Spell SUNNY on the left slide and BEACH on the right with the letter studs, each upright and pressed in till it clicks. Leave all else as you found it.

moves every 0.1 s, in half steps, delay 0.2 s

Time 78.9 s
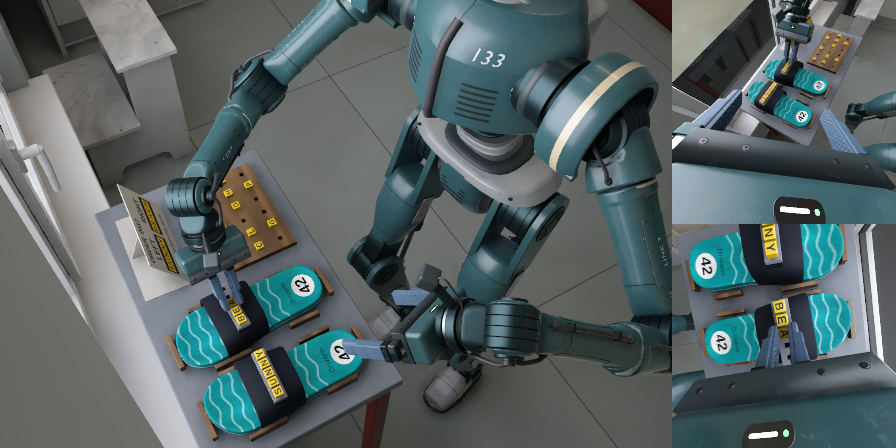C556 R458776396524588460415500448014e467738488 L514726363431562536561525575110e616728356

hold
hold
R500494500500500500513
hold
hold
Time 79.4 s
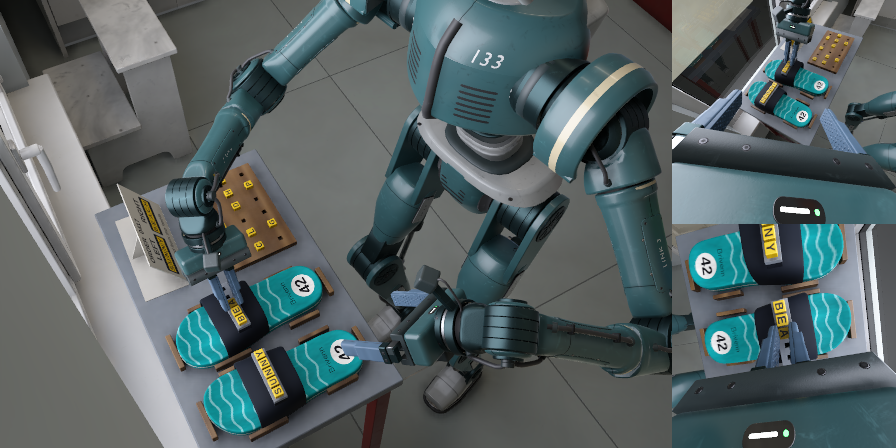C556 R458776396524588460415500448014e467738489 L513725363431562536562525575110e616728356

hold
R501492503
R501474503
R503462520
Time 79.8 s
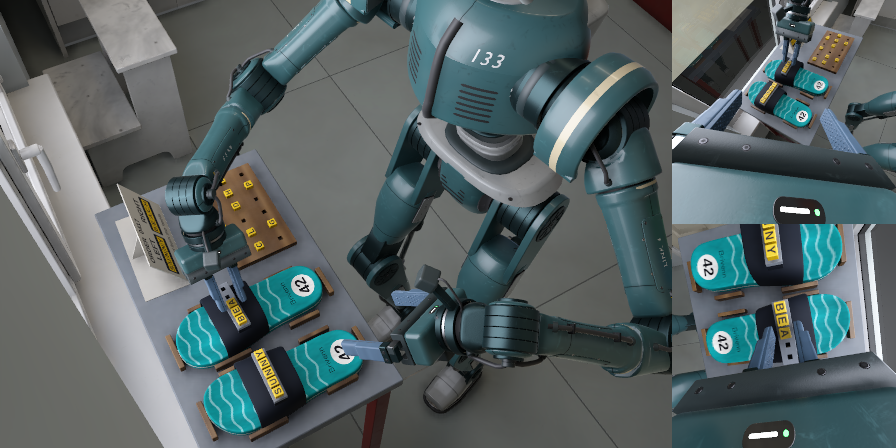C556 R458775396524588460415500448027e467738489 L513726363431562536562525575110e616728356

R509464546
R514476574500502500500
R519490590500504500500e504516587
R519504597501504498500
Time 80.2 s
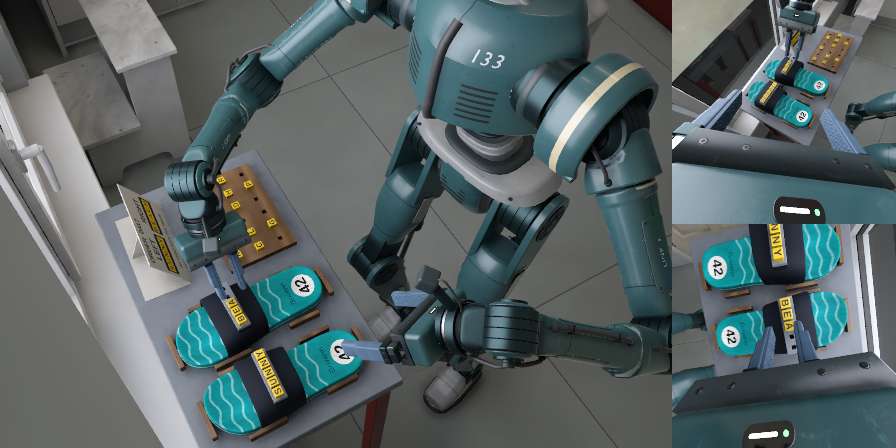C556 R459768402524588460414500448027e465737497 L513726363431562536562525575110e616728356

R520516596
R517532589501502498500
R516552579500504500500
R513566564
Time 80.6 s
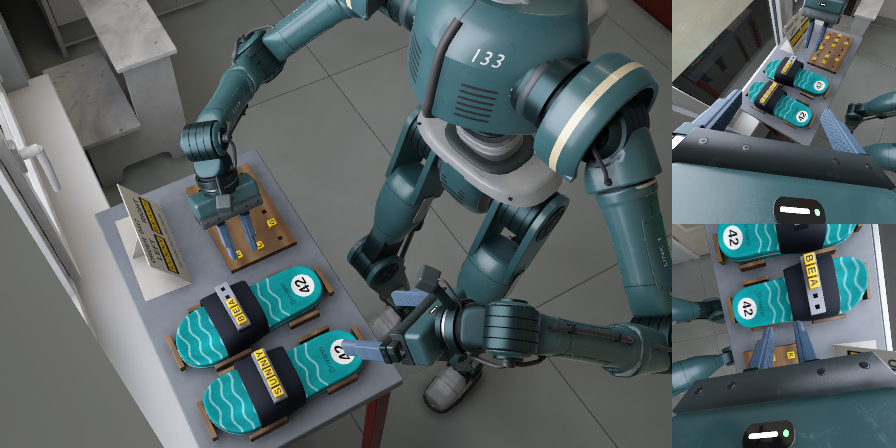C556 R463769422523588459413500451027e467740517 L513726363431562536562525575110e616728356

R511568547
R506560531
R503544515
R499526506e511510504
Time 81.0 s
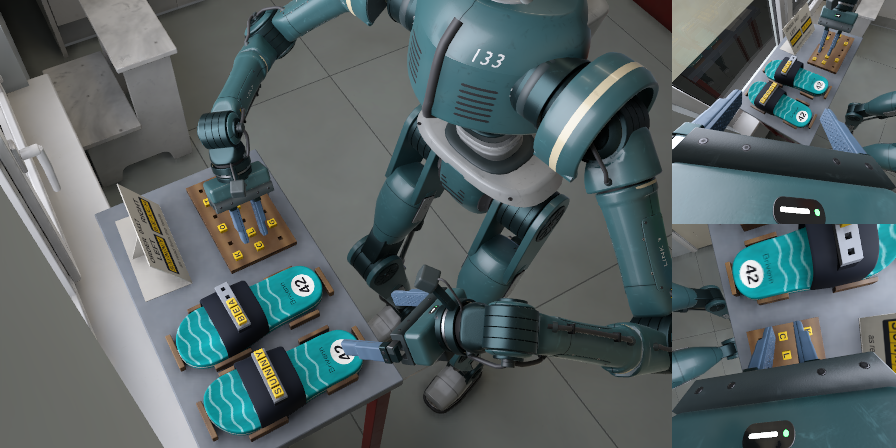C556 R466782434522588458412500452027e473741530 L513726363431562536562525575110e616728356

R499512502
hold
hold
hold
